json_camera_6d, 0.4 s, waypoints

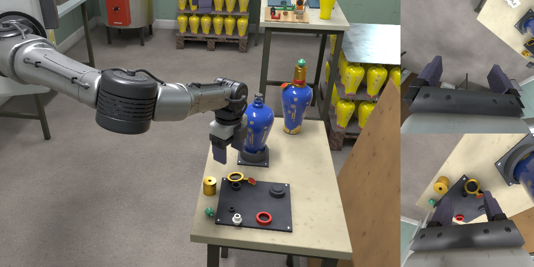R 76 48 1074, 4 83 56, 67 -43 60, 63. L 3 -411 1287, 0 84 54, 23 52 -82, 94. Camera 724, 0 -84 -54
{"right": {"position": [0.076, 0.048, 1.074], "rotation": [-0.739, -0.350, 0.576, 0.673, -0.434, 0.599], "gripper": 0.063}, "left": {"position": [0.003, -0.411, 1.287], "rotation": [0.974, -0.120, 0.192, 0.227, 0.524, -0.821], "gripper": 0.094}}

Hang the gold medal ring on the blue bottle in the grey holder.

{"right": {"position": [0.092, 0.104, 1.121], "rotation": [-0.556, -0.431, 0.710, 0.828, -0.365, 0.426], "gripper": 0.063}, "left": {"position": [0.003, -0.411, 1.287], "rotation": [0.974, -0.120, 0.192, 0.226, 0.523, -0.821], "gripper": 0.094}}
